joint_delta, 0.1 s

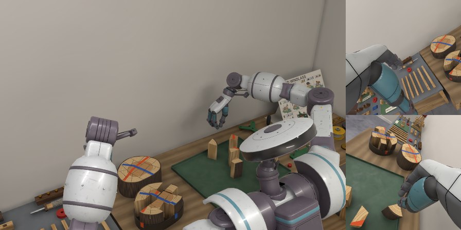R joints 132 51 -109 77 134 -71 -65, 784 -305 236, -4 -2 -100, 12 99 -3, 3, tips 22 46 153, 30 70 155, 6 70 154. L joints 107 94 -30 122 100 -101 31, 434 477 515, 0 0 -100, -100 0 0, 119, tips 21 14 152, 30 -130 154, 6 -130 154. Torso joints 459. Base. Camera -607 812 1368, 73 -44 -52, -52 -85 -1

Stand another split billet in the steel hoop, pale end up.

R513550480529471567577545t500474500i500523500m500521500 L500500501502501499501500 B500500500
